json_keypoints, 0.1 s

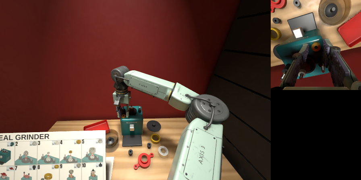R 639 241 179, 0 0 -100, -10 99 0, 34. Base. Camera 242 30 578, 83 29 -47, 33 -94 0
{"arm": {"points": [639.6, 241.5, 298.8, 642.1, 214.5, 178.9, 636.7, 268.3, 178.8]}, "base": [0.0, 0.0, 0.000]}

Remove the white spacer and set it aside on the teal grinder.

{"arm": {"points": [642.2, 240.2, 324.8, 640.8, 216.2, 204.8, 643.1, 264.2, 204.8]}}
